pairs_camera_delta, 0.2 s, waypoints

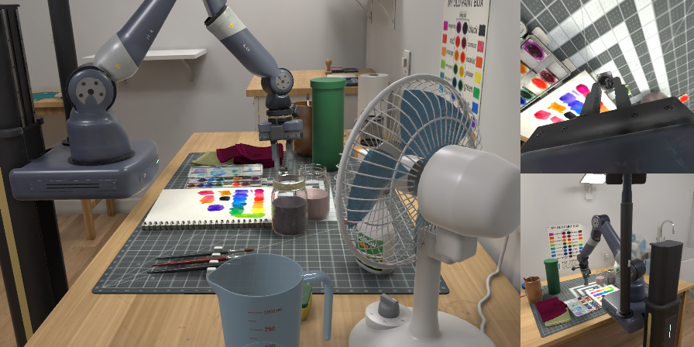R 63 -20 1390, 8 98 20, 95 -2 -30, 24. Base. Camera 488, -4 -95 -31

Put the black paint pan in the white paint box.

position x=-42 y=-7 z=+29 rotation rx=+0.4 ry=-7.1 rz=-4.0 grip=-5 | base forward=+0 left=+0 turn_left=+0.0
